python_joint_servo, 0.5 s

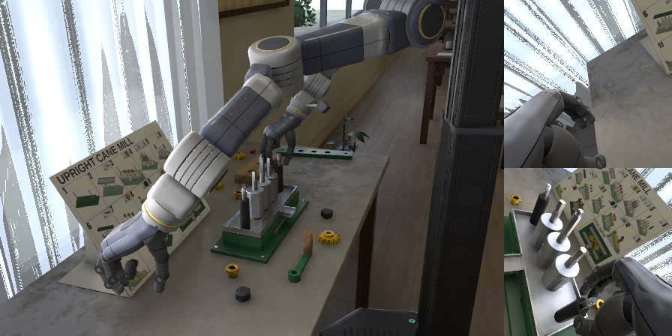R joints 45 53 -120 114 10 -61 63, 370 -20 142, 3 3 -100, 87 49 4, 27, tips 15 26 124, 24 68 125, 7 68 125, -10 42 60, -21 40 54. L joints 37 77 98 34 -51 -67 -84, 519 636 193, 0 0 -100, -100 0 0, 45, tips 15 -17 125, 24 -76 126, 6 -76 125, -10 -41 66, -21 -39 59. Torso joints 679. Base. Camera 241 1200 622, 15 -91 -37, -99 -15 -3
right.servo_j([0.789, 0.920, -2.088, 1.986, 0.171, -1.062, 1.106])
right.gripper.move(0.027)
right.move_thumb(0.015, 0.026, 0.124)
right.move_index(0.024, 0.068, 0.125)
right.move_middle(0.007, 0.068, 0.125)
right.move_ring(-0.010, 0.042, 0.060)
right.move_little(-0.021, 0.040, 0.054)
left.servo_j([0.639, 1.352, 1.706, 0.586, -0.887, -1.173, -1.470])
left.gripper.move(0.045)
left.move_thumb(0.015, -0.017, 0.125)
left.move_index(0.024, -0.076, 0.126)
left.move_middle(0.006, -0.076, 0.125)
left.move_ring(-0.010, -0.041, 0.066)
left.move_little(-0.021, -0.039, 0.059)
torso.move(0.679)
base.move(0.000, 0.000, 0.000)

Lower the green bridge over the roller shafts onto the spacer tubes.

right.servo_j([0.943, 0.919, -2.105, 2.079, 0.130, -1.211, 1.228])
right.gripper.move(0.066)
right.move_thumb(0.015, 0.006, 0.124)
right.move_index(0.024, 0.087, 0.125)
right.move_middle(0.007, 0.088, 0.125)
right.move_ring(-0.010, 0.041, 0.065)
right.move_little(-0.021, 0.040, 0.057)
left.move_index(0.024, -0.076, 0.125)
left.move_middle(0.006, -0.077, 0.125)
left.move_ring(-0.010, -0.040, 0.066)
